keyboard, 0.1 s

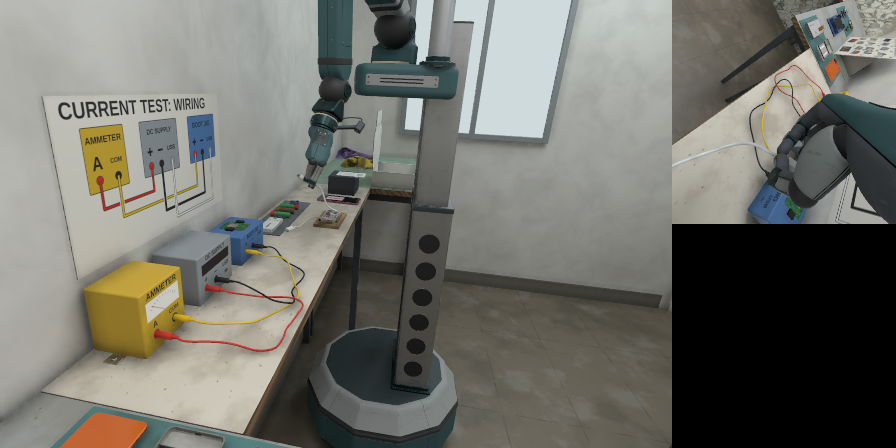R -51 230 928, -24 95 22, -13 19 -97, 0, tips 17 36 106, 19 51 109, 6 45 63. Base. Camera 412, 1 33 94, 100 -4 0

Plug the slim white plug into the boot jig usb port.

> d10 s21 k1 q4 j1
